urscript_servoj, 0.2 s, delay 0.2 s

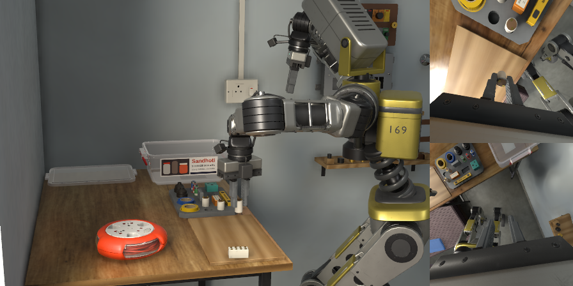R joints 127 56 -77 130 127 -103 66, 269 -181 323, 16 5 -99, 26 -96 0, 30. L joints 105 59 -117 130 -93 75 22, 329 216 66, 0 1 -100, -75 -67 0, 20. Torso joints 315. Base. Camera -58 1747 594, 28 -93 -23, -96 -29 1
servoj([2.2164, 0.9857, -1.3463, 2.2756, 2.2100, -1.7972, 1.1513]) # right
rq_move(186) # right
servoj([1.8296, 1.0269, -2.0392, 2.2715, -1.6258, 1.3044, 0.3791]) # left
rq_move(209) # left
set_torso([0.315])
set_base([0.000, 0.000, 0.0000])

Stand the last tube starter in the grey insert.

servoj([1.7877, 0.7716, -1.9648, 1.9489, -1.5152, 1.2942, 0.7324]) # left
rq_move(213) # left
set_base([0.000, 0.000, -0.0003])
